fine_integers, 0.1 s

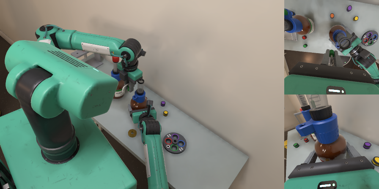R 505 298 863, 35 87 -34, 93 -37 0, 89. L 451 311 1008, 0 -1 -100, 14 -99 1, 15. Base. Camera 16 -303 1768, 44 53 -73, 81 -59 6
50465,29825,86297,-17821,-12028,-12473,8900,45143,31103,100847,31265,2262,45,1549,0,0,0

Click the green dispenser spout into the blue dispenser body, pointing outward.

50465,29851,86282,-17831,-12039,-12476,7899,46004,29814,100032,31254,2327,34,0,5,-12,1
